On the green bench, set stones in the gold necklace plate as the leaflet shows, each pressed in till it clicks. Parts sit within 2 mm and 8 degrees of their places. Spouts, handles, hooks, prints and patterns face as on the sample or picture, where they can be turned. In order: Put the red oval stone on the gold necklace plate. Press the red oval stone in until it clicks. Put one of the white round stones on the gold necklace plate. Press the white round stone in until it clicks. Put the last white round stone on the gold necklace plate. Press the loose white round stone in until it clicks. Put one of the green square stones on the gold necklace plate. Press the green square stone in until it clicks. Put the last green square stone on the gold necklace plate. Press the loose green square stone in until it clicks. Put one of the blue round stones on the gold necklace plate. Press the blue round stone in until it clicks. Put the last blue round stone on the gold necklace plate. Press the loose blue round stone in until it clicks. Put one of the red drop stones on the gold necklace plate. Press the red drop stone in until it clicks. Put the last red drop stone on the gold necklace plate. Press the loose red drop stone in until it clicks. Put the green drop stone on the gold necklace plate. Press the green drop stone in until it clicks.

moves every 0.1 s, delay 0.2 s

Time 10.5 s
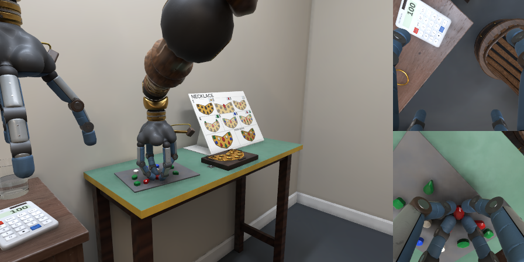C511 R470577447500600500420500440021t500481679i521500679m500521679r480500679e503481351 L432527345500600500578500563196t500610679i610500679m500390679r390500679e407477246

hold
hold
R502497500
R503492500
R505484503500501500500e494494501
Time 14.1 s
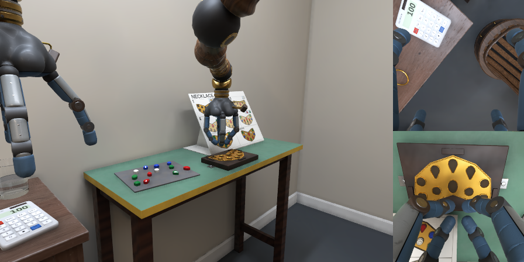C511 R526563502500600500400500498025t500477679i522500678m500522678r478500679e514470401 L432527345500600500578500563196t500610679i610500679m500390679r390500679e408476246

R462503471500488500500e485503474
R461503470500487500500e487504473
R462505470499487500500e490506474
R462505470499487500500e491505476
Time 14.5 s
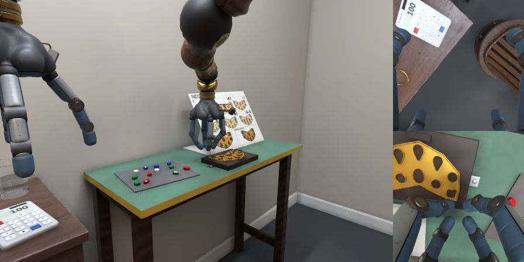C511 R510565490500600501402500482027t500477679i523500678m500523679r477500679e508472389 L432527345500600500578500563196t500610679i610500679m500390679r390500679e408476246

R463504471500487500500e491503477
R467503474500489501500
R473503478499491501500
R481502485499494500500
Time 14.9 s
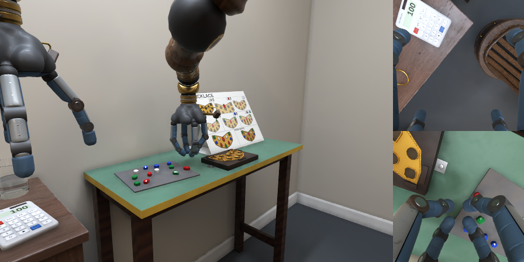C511 R493567477500600501407501463027t500477679i523500678m500523679r477500679e504475376 L432527345500600500578500563196t500610679i610500679m500390679r390500679e407476246

R488501491500497500500
R495500496
hold
hold
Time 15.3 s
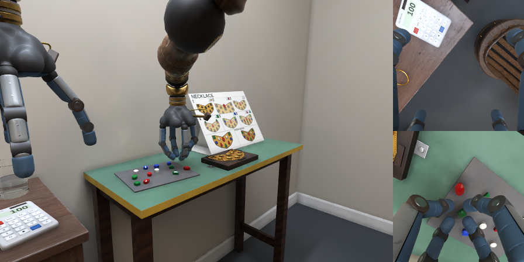C511 R485568471501600500410501456027t500477679i523500678m500523679r477500679e502476370 L432527345500600500578500563196t500610679i610500679m500390679r390500679e408476246

hold
R507502498
R513505496
R517510494e504506498
R518514494
R513515496
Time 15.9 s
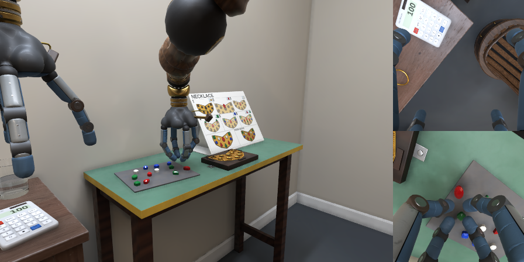C511 R487569470500600501410501456027t500477679i523500678m500523679r477500679e503477369 L432527345500600500578500563196t500610679i610500679m500390679r390500679e408476246

R507515498
R502511499
R502506499
R501502500
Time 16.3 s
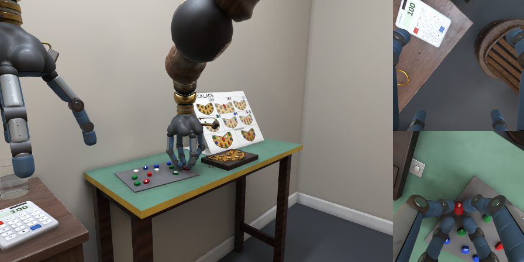C511 R492576468500600500410500456027t500477679i523500678m500523679r477500679e506480367 L432527345500600500578500563196t500610679i610500679m500390679r390500679e407477246

hold
R502501500
hold
Rt500503500i498500500m499497500r503500500
Rt500505500i496500500m499496500r505500500
hold
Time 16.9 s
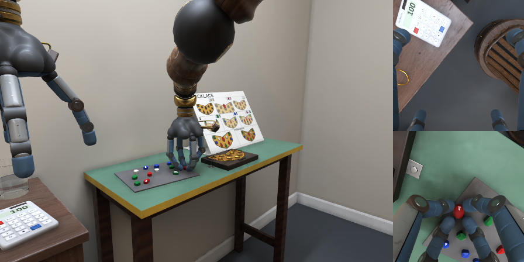C511 R492577468500600500410500456026t500477679i523500678m501523679r477500679e506481368 L432527345500600500578500563196t500610679i610500679m500390679r390500679e407477246

Rt500502499i498500499m499497499r503500499
Rt500504498i494500497m499492496r506500497
Rr506500497
hold
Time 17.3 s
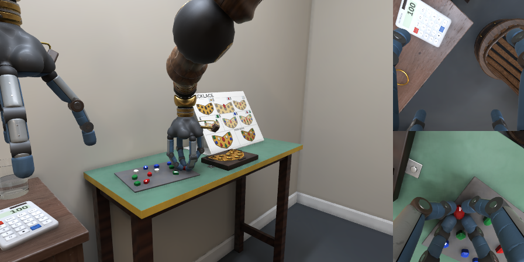C511 R492577468500600500410500456020t500481679i520500678m500520679r481500679e506481368 L432527345500600500578500563196t500610679i610500679m500390679r390500679e407477246

Rm500494498
hold
R502499500
R502497500
R502493500
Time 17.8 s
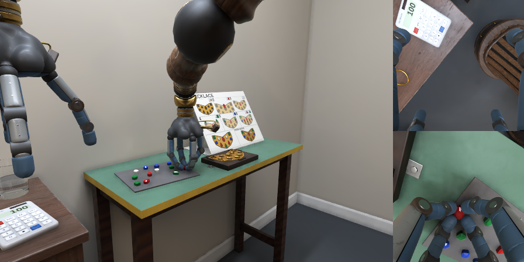C511 R492577468500600500410500456017t500482678i519500678m500519679r482500678e506481368 L432527345500600500578500563196t500610679i610500679m500390679r390500679e407477246

R504486502500502500500
R507481505500504500500e493491506
R513479511500506500500
R519480518500508501500
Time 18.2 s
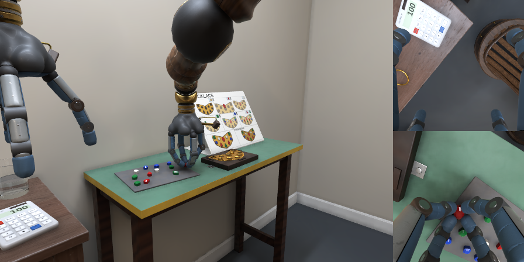C511 R493574469500600501410500457017t500482678i519500678m500519679r482500678e506480367 L432527345500600500578500563196t500610679i610500679m500390679r390500679e407477246

R527484525499511500500
R533488530499512500500e504489533
R536492533500512500500e507489536
R537495534501512500500e510490537
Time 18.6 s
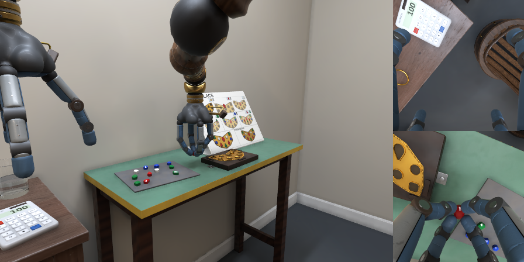C511 R502566478500600500404500471017t500482678i519500678m500519679r482500678e505477374 L432527345500600500578500563196t500610679i610500679m500390679r390500679e408476246

R537496534501512500500
R536496534500512500500
R534497530500510500500
R529498525501509500500e515491530
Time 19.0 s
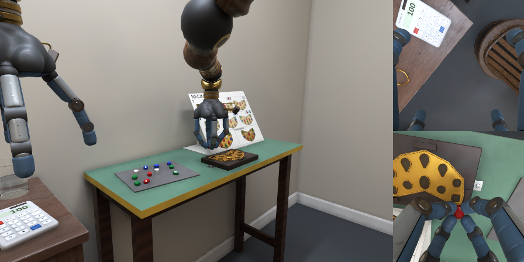C511 R516564492500600500401500487017t500482678i519500678m500519679r482500678e508472389 L432527345500600500578500563196t500610679i610500679m500390679r390500679e408476246

R520498518501506500500
R512498511501504500500
R507498504i496499498
hold
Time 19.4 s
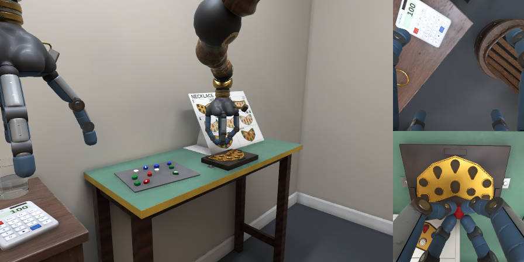C511 R528563504500600500400500501017t500482678i519500678m500519679r482500678e515469402 L432527345500600500578500563196t500610679i610500679m500390679r390500679e408476246

hold
hold
hold
hold
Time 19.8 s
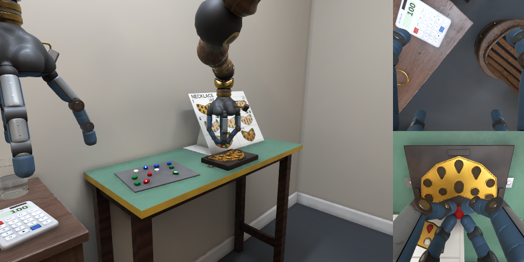C511 R529563504500600500400500502017t500482678i519500678m500519679r482500678e516469403 L432527345500600500578500563196t500610679i610500679m500390679r390500679e408476246

R501500499
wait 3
R503502496
R507504492
R512507488
R513510487
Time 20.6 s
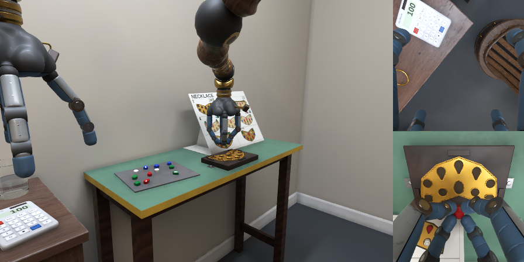C511 R529564504500600500400500502017t500482678i519500678m500519679r482500678e516469403 L432527345500600500578500563196t500610679i610500679m500390679r390500679e408476246

R510513490
R506514494
R503511497e503501503
R501506499
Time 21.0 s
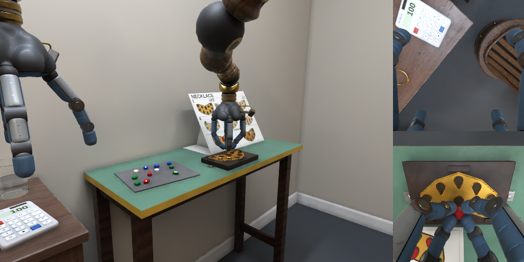C511 R534567500500600500400500502017t500482678i519500678m500519679r482500678e517473399 L432527345500600500578500563196t500610679i610500679m500390679r390500679e408476246

R501503500
R501503499
R501502499
R501501499
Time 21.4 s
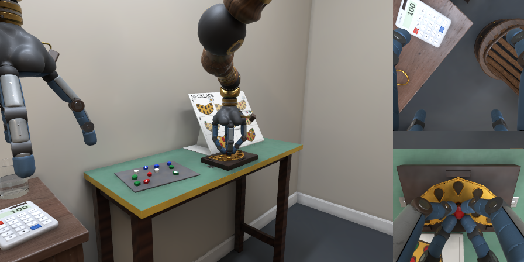C511 R534572499500600500400500501017t500482678i519500678m500519679r482500678e517474399 L432527345500600500578500563196t500610679i610500679m500390679r390500679e408477246

hold
Rt500504498i496499499m500495497r504500498
hold
hold
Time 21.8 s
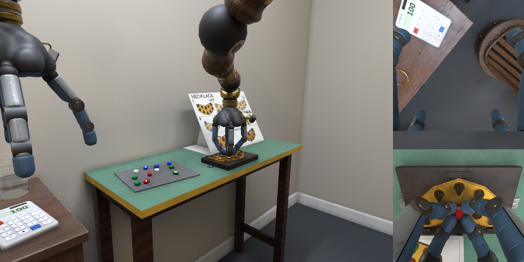C511 R535573499500600500400500502017t500482678i519500678m500519679r482500678e518474399 L432527345500600500578500563196t500610679i610500679m500390679r390500679e408477246

Rt500502499i498500499m500497499r502500499
Rt500499500i500500499m500500501r500501500
Ri501500499m500501500r499500500
Rt500498500i502500500m500502500r498500500
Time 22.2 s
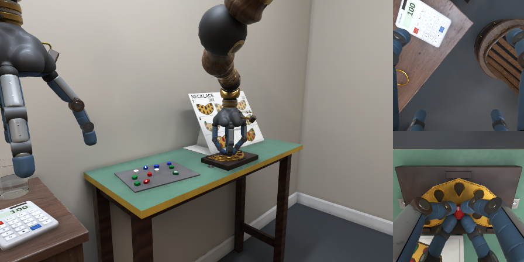C511 R535573499500600500400500502017t500482678i519499678m501519678r482500678e518474399 L432527345500600500578500563196t500610679i610500679m500390679r390500679e408477246

Ri502500500
hold
R501497500t500499500r498500500
R501493500t500499500
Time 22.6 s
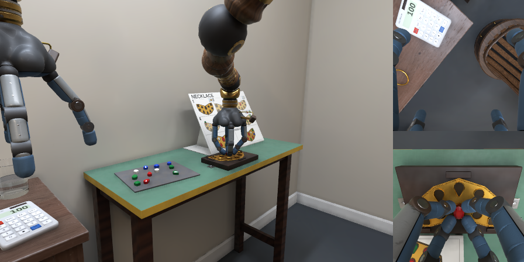C511 R535573499500600500400500502021t500480679i521499678m501521679r481500678e518474399 L432527345500600500578500563196t500610679i610500679m500390679r390500679e408477246

R500492499i500500501
Rm499501500
R501498499
Rt500499500
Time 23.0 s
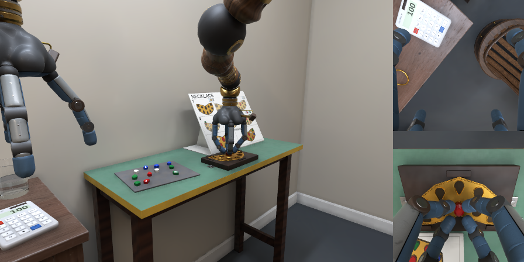C511 R534571499500600500400500502023t500479679i522499678m501521679r479500678e517474399 L432527345500600500578500563196t500610679i610500679m500390679r390500679e408477246

Rr499500501
R501499500t500504501i495501500m500495500r504500501
R501497500t500504500
R501496500t500505500i494500500m500494500r506500500
R501497499t500506499i494500499m500494499r506500499
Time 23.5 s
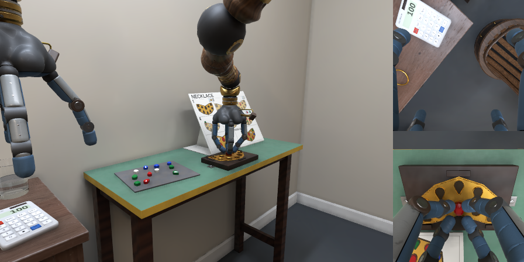C511 R535570499500600500400500502021t500480679i520500679m500520679r480500679e517474399 L432527345500600500578500563196t500610679i610500679m500390679r390500679e408477246

R501498499t500505500i494500500m500494500r506500500
R501498499t500505500i494500500m500494500r506500500
Rt500505500i495500500m500495500r506500500
Rt500505500i493500499m500493499r507500499
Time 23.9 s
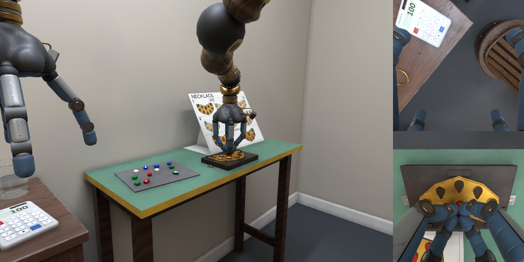C511 R535569499500600500400500502007t500487679i513500679m500514679r486500680e517474399 L432527345500600500578500563196t500610679i610500679m500390679r390500679e408477246

R501501499t500506500
R501502499t500504497i493500496m500493496r507500496
R501503500t500507496i490500495m500490495r511500495
R501503500m500490495
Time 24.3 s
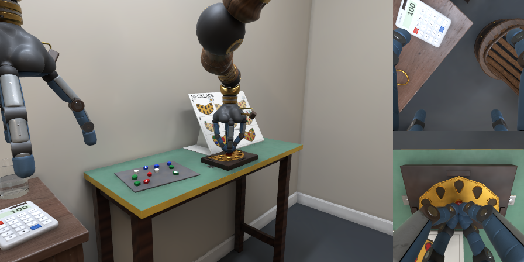C511 R535569499500600500400500502003t500489681i512500681m500512681r488500681e517474398 L432527345500600500578500563196t500610679i610500679m500390679r390500679e408477246

R501505499
R501510499
R501514500
R502517500m501492496
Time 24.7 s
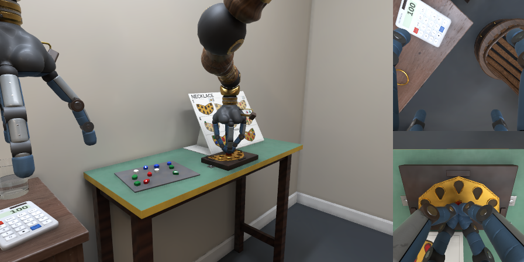C511 R534570499500600500400500501002t500489680i511500681m500511681r489500681e517474399 L432527345500600500578500563196t500610679i610500679m500390679r390500679e408476246

R502519500t500509495i488502494m501489494r513501493
Rt500510495i488501494m501488494r514501493
hold
R503519500
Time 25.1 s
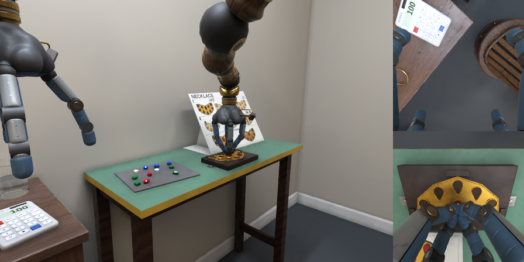C511 R534570498500600500400500502002t500488680i510498680m499510680r489499682e518474400 L432527344500600500578500563196t500610679i610500679m500390679r390500679e407476246

hold
R503515500t500508495i490502495m501491495r512502493e502502500
R503508500t500501497i498502497m501499497r503502495
R503502500t500494498i507502499m501508499r494502497
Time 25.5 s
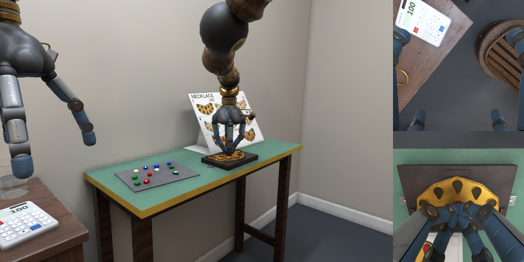C511 R534570498500600500400500502001t500488681i510498680m499509680r489498682e518474400 L432527345500600500578500563196t500610679i610500679m500390679r390500679e407477247

R503495499t500492499i510502499m500511499r491501498
R499490497i510501500
R493488495t500496500i506500500
R483490491i502500500
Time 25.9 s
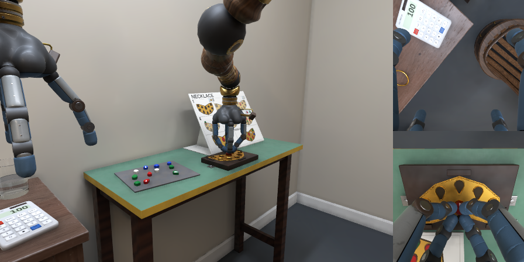C511 R534570499500600499400500502012t500483679i515500679m500515678r485500678e517474399 L432527346500600500578500563196t500610679i610500679m500390679r390500679e407477246

R471493487e486495488
R461497484r499500500e483495485
R456500482e484496483
R455501480e485497482
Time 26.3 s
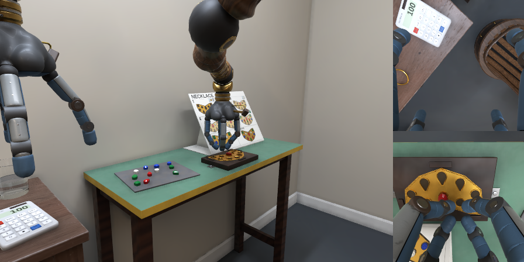C511 R524566495500600501400500502022t500479679i521500679m500520679r480500679e512473394 L432527345500600500577500563196t500610679i610500679m500390679r390500679e408476246

R454501480e486496483
R454501480e488495485
R453501481e489494487
R453501481e489494489
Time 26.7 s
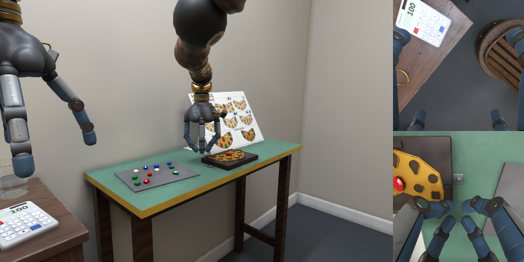C511 R504567486500600500400500502022t500479679i521500679m500521679r479500679e505472385 L432527345500600500578500563196t500610679i610500679m500390679r390500679e407477246

R454501481e490494490
R454501480e491494492
R454502480e492493494
R458501482e493493497
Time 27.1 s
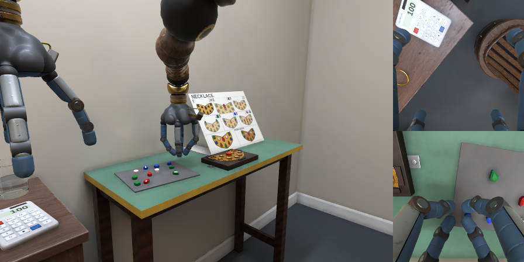C511 R483567477501600500400501502022t500479679i521500679m500521679r479500679e500469378 L432527345500600500578500563196t500610679i610500679m500390679r390500679e408476246

R463500484e494493499
R472501488e496494501
R481500492
R489499495
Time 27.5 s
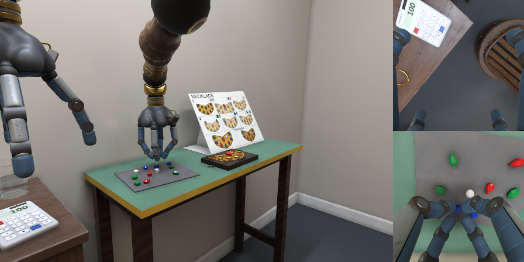C511 R465568469501600500400501502022t500479679i521500679m500521679r479500679e496467374 L432527345500600500578500563196t500610679i610500679m500390679r390500679e408476246

hold
R500500499
hold
hold
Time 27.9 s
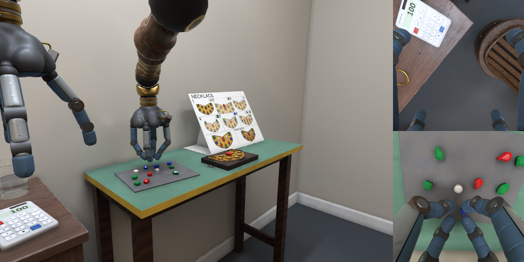C511 R461568468501600500400501502022t500479679i521500679m500521679r479500679e495466374 L432527345500600500578500563196t500610679i610500679m500390679r390500679e407477246

R506502495
R510505491
R513510488
R514513488
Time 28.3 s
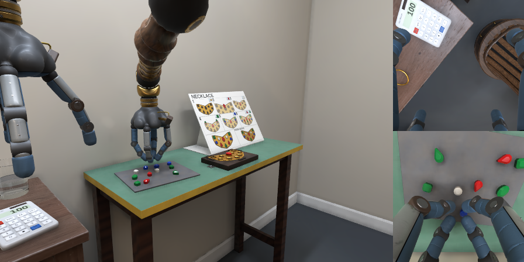C511 R462569466500600500400500501022t500479679i521500679m500521679r479500679e495466373 L432527345500600500578500563196t500610679i610500679m500390679r390500679e408477246

R510515491
R505514496
R503511499
R502507500
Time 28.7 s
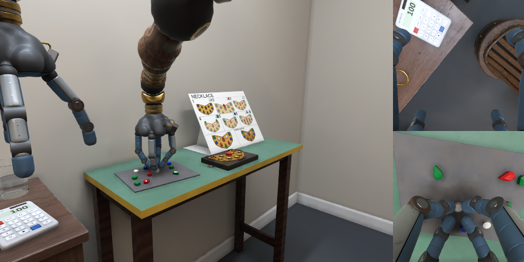C511 R466575462500600500400500502022t500479679i521500679m500521679r479500679e497471368 L432527345500600500578500563196t500610679i610500679m500390679r390500679e407477246

hold
hold
R501501499t500502500i498500500m500498500r503500500
Rt500505500i496500500m500496500r505500500
Ri495500500
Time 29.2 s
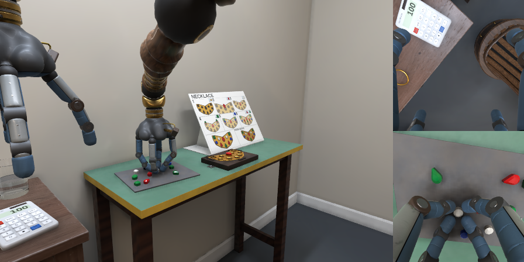C511 R466577462500600500400500502021t500479679i521500679m500520679r479500679e498472369 L432527345500600500578500563196t500610679i610500679m500390679r390500679e407477246

Rt500503499i495500498m500495498r506501498
Rt500503498i494500497m500493497r508500496
Rt500504498i494500497
Ri495500498r505500498
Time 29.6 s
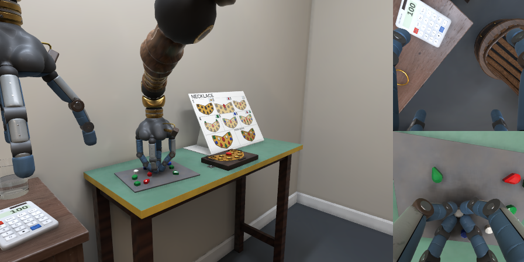C511 R466577463500600501400500502014t500484679i517500679m500517679r482500679e498472369 L432527345500600500578500563196t500610679i610500679m500390679r390500679e407477246

R502500499m501495498
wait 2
R502496499
R503492500e496495502
R505485503e495493501
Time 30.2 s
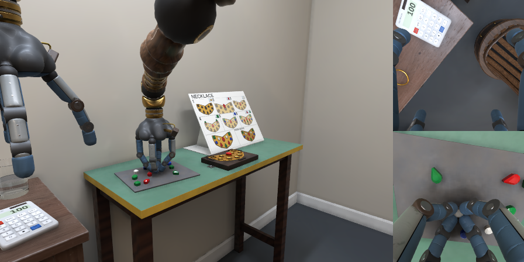C511 R466577462500600500400500502012t500484678i516500678m499516678r484500679e498472369 L432527345500600500578500563196t500610679i610500679m500390679r390500679e408477246

R509480505e496493501
R518479510500501500500
R526480516500502500500
R535485522499502500500
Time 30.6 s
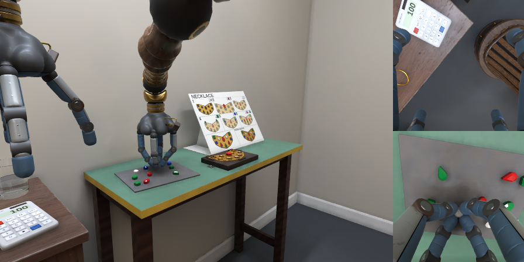C511 R468572464500600500400500501012t500484678i516500678m500516678r484500679e497470367 L432527345500600500578500563196t500610679i610500679m500390679r390500679e408476246

R540490526499502500500e506498523
R544494529500502500500m502495497r504500498e508498526
R545496529500503500500e511499527
R545497529500503500500e514500529
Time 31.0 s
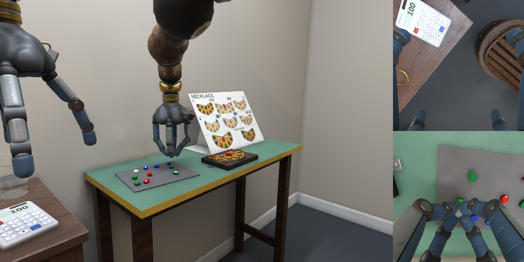C511 R482565473500600500400500504012t500484678i516500678m500516679r484500679e498469373 L432527345500600500578500563196t500610679i610500679m500390679r390500679e408477246

R545497529500502500500e515500530
R545497529501502500500e516499531
R545497528501503500500e517498531
R540498526e518498530
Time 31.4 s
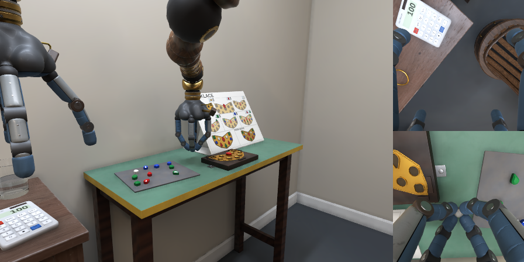C511 R501564486500600500400500508012t500484678i516500678m500516678r484500679e503469385 L432527345500600500578500563196t500610679i610500679m500390679r390500679e408477246

R535498522500501500500e517498527
R525498516e513498520
R516498510501501500500e508498513
R508499504
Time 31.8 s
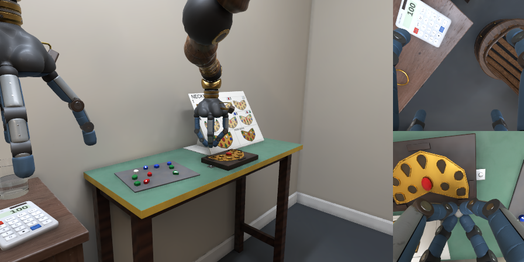C511 R518563498500600500401500511012t500484678i516500678m500516678r484500679e510468397 L432527345500600500578500563196t500610679i610500679m500390679r390500679e408476246

Ri495500497r503499499
hold
hold
R503501496
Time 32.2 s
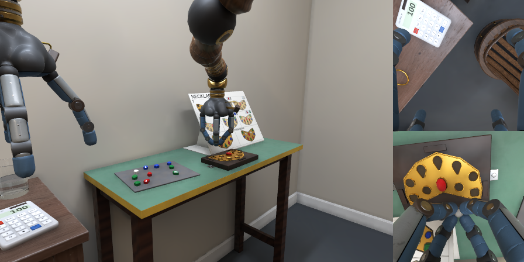C511 R522563501500600500401500512012t500484678i516500678m500516678r484500679e512468399 L432527345500600500578500563196t500610679i610500679m500390679r390500679e408476246

R507504492
R510508487
R511511485
R509513488
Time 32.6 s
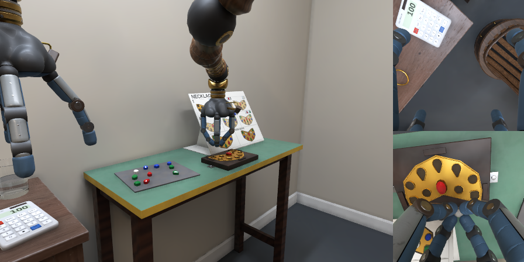C511 R523564499500600500401500512012t500484678i516500678m500516678r484499679e511469398 L432527345500600500578500563196t500610679i610500679m500390679r390500679e408476246

R506513493
R503511497
R501507499
R501504500
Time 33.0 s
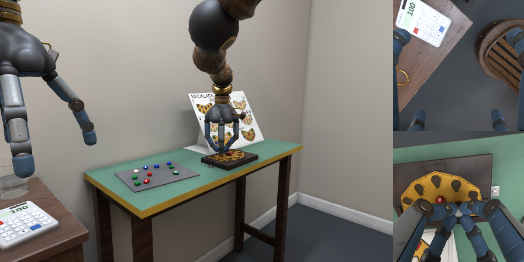C511 R526569495500600501401500512012t500484678i516500678m500516678r484499679e513474394 L432527345500600500578500563196t500610679i610500679m500390679r390500679e408476246

R501503499
R501502499
hold
R501500500
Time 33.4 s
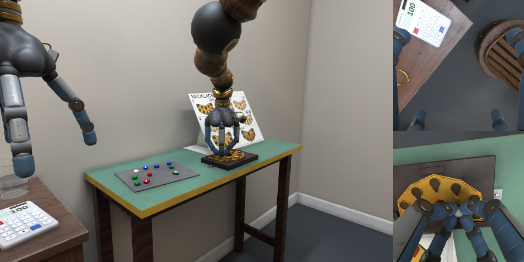C511 R527572494500600500401500512012t500484678i516500678m500516678r484499679e514474394 L432527345500600500578500563196t500610679i610500679m500390679r390500679e408476246

Rt501504498i495499498m501496498r503500498
R501500499
hold
Rt500503498i496500498m500497499r502500499
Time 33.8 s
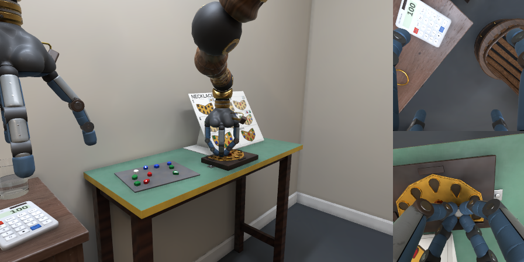C511 R527573494500600500401500512012t500484678i516499678m500516678r484499679e514475394 L432527345500600500578500563196t500610679i610500679m500390679r390500679e408476246

Rt500501499i499500499m500499499r501500499
Rt500499500i501500500m500501500r499500500
Rt500499500i502500500m500501500r499500500
Rt500498500i502500500m500502500r498500500
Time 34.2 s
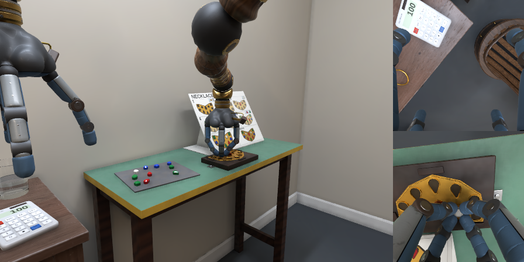C511 R527573494500600500401500512013t500484678i517500678m500516678r484499679e514475394 L432527345500600500578500563196t500610679i610500679m500390679r390500679e408476246

Rt500498500i502500500r498500500
R501498500i501500500
R501495500t500499500i501500500m500501500r498500500
R501491499t500499500m500501500e496494503
Re497495503
